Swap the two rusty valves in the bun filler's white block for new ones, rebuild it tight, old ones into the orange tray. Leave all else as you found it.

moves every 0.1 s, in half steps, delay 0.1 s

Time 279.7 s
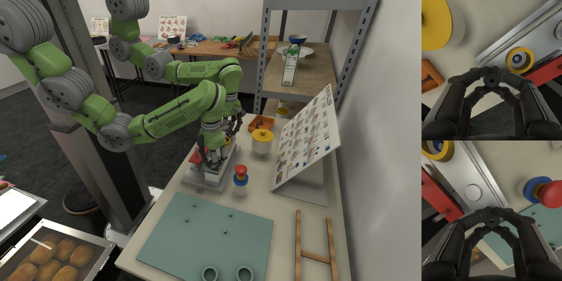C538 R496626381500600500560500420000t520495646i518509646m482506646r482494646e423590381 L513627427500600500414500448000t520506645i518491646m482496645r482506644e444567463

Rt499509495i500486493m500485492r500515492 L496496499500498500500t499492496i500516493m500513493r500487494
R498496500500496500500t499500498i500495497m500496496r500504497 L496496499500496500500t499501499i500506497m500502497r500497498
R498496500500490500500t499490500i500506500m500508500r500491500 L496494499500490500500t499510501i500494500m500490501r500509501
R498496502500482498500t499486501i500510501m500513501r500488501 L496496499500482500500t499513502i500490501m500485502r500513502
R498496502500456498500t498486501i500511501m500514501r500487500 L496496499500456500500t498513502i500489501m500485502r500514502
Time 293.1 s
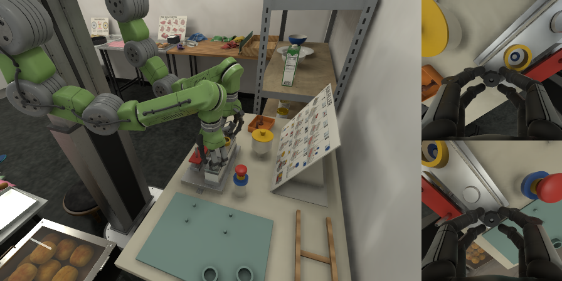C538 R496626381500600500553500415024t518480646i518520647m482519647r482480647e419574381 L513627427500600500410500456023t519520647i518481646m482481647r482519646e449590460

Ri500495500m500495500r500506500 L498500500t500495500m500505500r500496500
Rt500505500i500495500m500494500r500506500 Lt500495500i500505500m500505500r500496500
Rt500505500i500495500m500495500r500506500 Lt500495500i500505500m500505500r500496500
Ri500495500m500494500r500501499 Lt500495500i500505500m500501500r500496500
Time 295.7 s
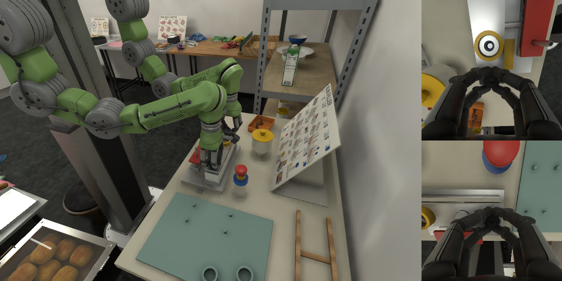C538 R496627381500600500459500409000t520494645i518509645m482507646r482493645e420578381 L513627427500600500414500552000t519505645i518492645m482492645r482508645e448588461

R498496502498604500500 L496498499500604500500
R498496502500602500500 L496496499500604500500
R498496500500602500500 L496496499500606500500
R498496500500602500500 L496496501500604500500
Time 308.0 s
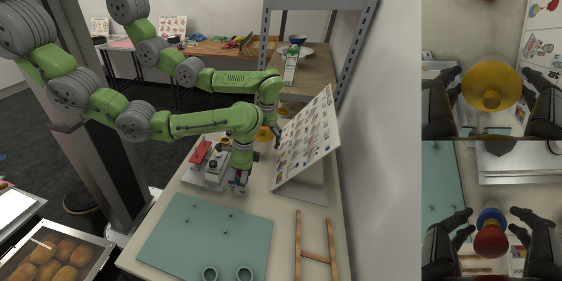C538 R519638370500600500535500594065t519460646i518540646m482540647r482460646e442578376 L547636420500600500593500464107t519561646i518439647m482439646r482561647e476571451

hold
R498502500
R498498500 L496498499
hold
hold
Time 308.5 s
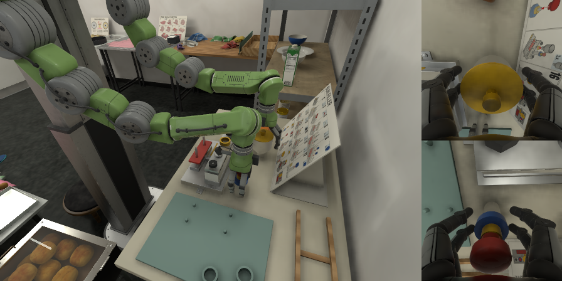C538 R519641370500600500535500594065t519460646i518540646m482540647r482460646e442579377 L547636420500600500593500464107t519561646i518439647m482439646r482561647e476571451

hold
Rt500506500i500494500m500494500r500506500 Lt500496500i500505500m500507500r500495500
Rt500511500i500489500m500489500r500511500 Lt500490500i500511500m500512500r500489500
Rt500512500i500488500m500488500r500512500 Lt500490500i500512500m500513500r500488500
Rt500512500i500488500m500488500r500512500 Lt500491500i500512500m500513500r500488500
Rt500512500i500488500m500488500r500512500 Lt500494500i500512500m500513500r500488500
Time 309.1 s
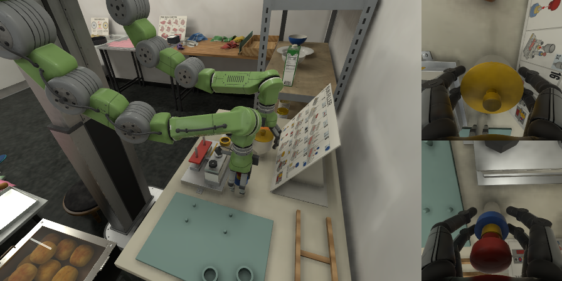C538 R519641370500600500535500594044t519470646i518530647m482530647r482470647e442579376 L547636420500600500593500464087t519552646i518449647m482450646r482551647e476571451

Rt500512500i500488500m500487500r500512500 Lt500495500i500512500m500506500r500489500
Rt500512500i500488500m500487500r500512500 Lt500495500i500505500m500501500r500499500
Rt500502499i500497499m500496499r500503499 Lt500493500i500499500r500501500
Rt500506497i500491496m500489495r500509496 Lt500503500i500501500m500502500r500499500
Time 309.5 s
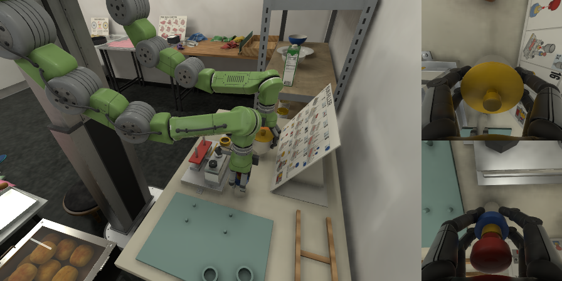C538 R519641370500600500535500594020t519483647i518518647m482519648r482481647e442579376 L547636420500600500593500464074t519546646i518457647m482456646r482546647e476571451

Rt500512494i500483492m500480490r500518492 Lt500497500i500512499m500512499r500487499
Rt500516493i500478490m500476489r500523490 Lt500489499i500524496m500523497r500478497
Lt500482498i500529494m500528495r500471495
Li500526495r500471495
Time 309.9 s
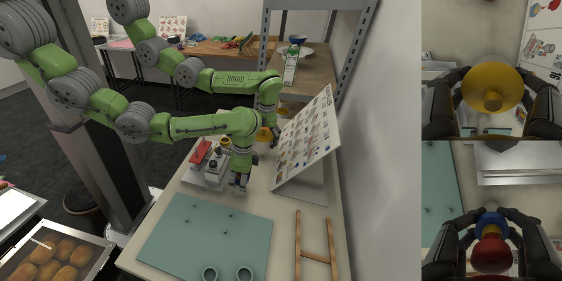C538 R519641370500600500535500594016t519485645i518516645m482517646r482483645e442579376 L547636420500600500593500464071t519546646i518459646m482459646r482545646e476571451

Rt499513495
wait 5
R498494500
hold
hold
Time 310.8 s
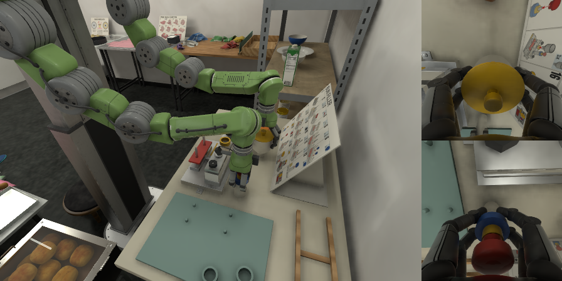C538 R520641370500600500535500594015t519485645i518516645m482517646r482483645e442579377 L547636420500600500593500464070t519545646i518459646m482459646r482545646e476571451

hold
R496480499
R496462501500498500500
R493444507500488500500 L498496502
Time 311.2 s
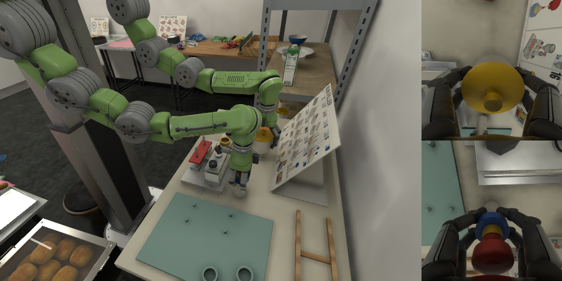C538 R520638370500600500535500594015t519485645i518516645m482517646r482484645e442579376 L547636420500600500593500464070t519545646i518459646m482459646r482545646e476571451

R485430516500472500500
R475418529500448500500
R468414540500426502500
R462418547500414502500
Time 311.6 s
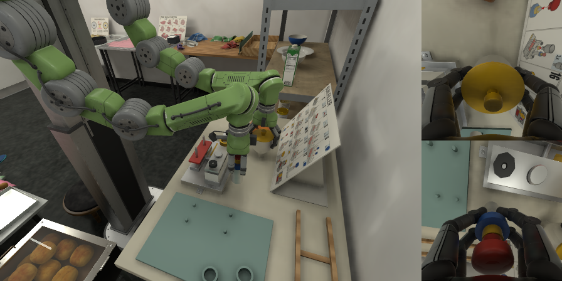C538 R516623374501600500507500600015t519485645i518516645m482517646r482484645e440577378 L547636420500600500593500464070t519545646i518459646m482459646r482545646e476571451

R462428551500408502500
R460440552500406502500
R460448551500406502500e473450518 Le504500499
R462462547500414502500
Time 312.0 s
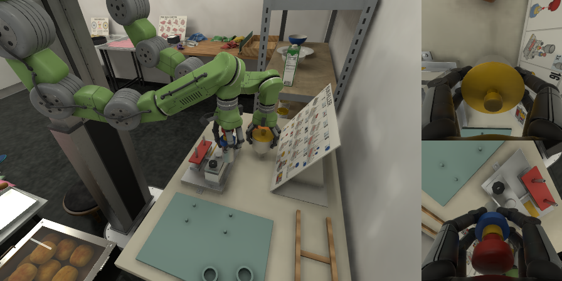C538 R508609385501600500443501582015t519485645i518516645m482517646r482484645e434571382 L547636420500600500593500464070t519545646i518459646m482459646r482545646e476571451

R467478542500424502500
R473500532500440502500
R481514521502456502500
R488526512502476502500e491506503
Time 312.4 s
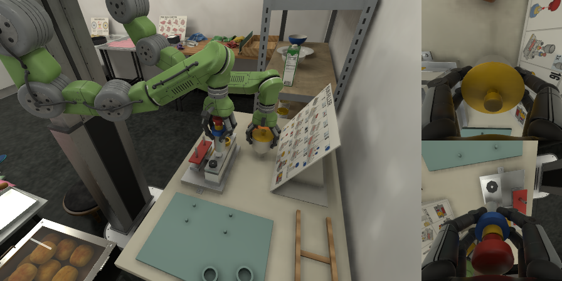C538 R502606393500600500409500542015t519485645i518516645m482517646r482484645e428565385 L547636420500600500593500464070t519545646i518459646m482459646r482545646e476571451

R493528505500492500500e496510501
R496516501e498508500
R496502499i501481492
hold
